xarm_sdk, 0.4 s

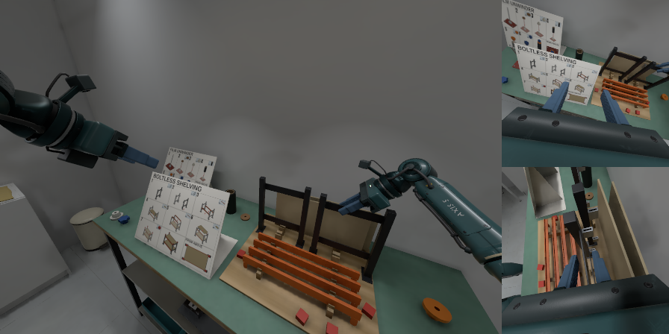R 628 -182 244, 19 63 -75, 96 -29 0, 26. L 405 327 453, 75 -16 -64, -21 -98 0, 60. Base. Head 12 23. Camera 120 20 579, 90 19 -38, 21 -98 0
right.set_servo_cartesian([627.8, -182.0, 244.2, -179.9, -41.0, 73.3])
right.set_gripper_position(202)
left.set_servo_cartesian([404.6, 327.3, 453.2, -179.9, -49.9, -12.3])
left.set_gripper_position(466)
base.move(0.0, 0.0, 0.0)
head.move(12.1, 22.6)

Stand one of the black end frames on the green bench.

right.set_servo_cartesian([629.1, -178.6, 240.2, -180.0, -41.0, 73.3])
left.set_servo_cartesian([404.5, 327.2, 453.2, -179.9, -50.0, -12.3])
base.move(-0.1, 0.0, 0.0)
